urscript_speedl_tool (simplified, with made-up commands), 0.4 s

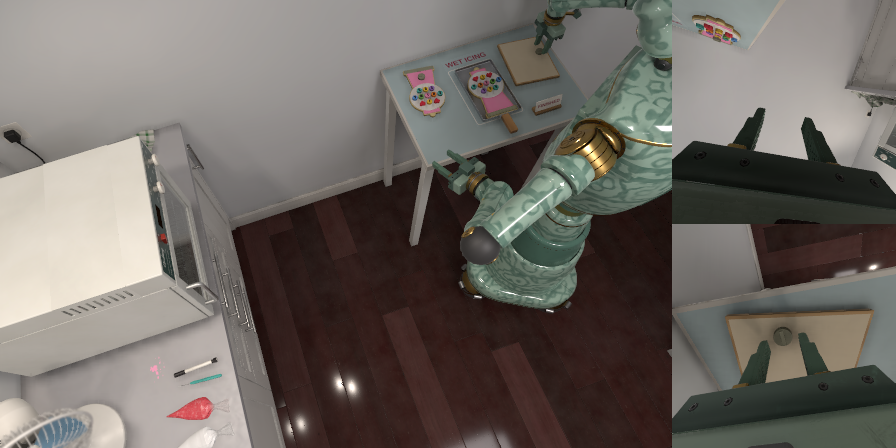R 679 1383 1360, -1 100 -1, 37 -1 -93, 40. L 239 1257 791, -62 19 76, -77 0 -64, 52. Base. Camera 1428, -7 91 42, 100 8 0

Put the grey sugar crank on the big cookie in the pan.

right: speedl(in_tool([0.003, -0.002, 0.001, 0.01, 0.00, -0.01]), a=5)
right: rq_move(161)
left: speedl(in_tool([0.000, 0.000, 0.000, 0.00, 0.00, 0.00]), a=5)
left: rq_move(135)
set_base([0.000, 0.000, 0.000])
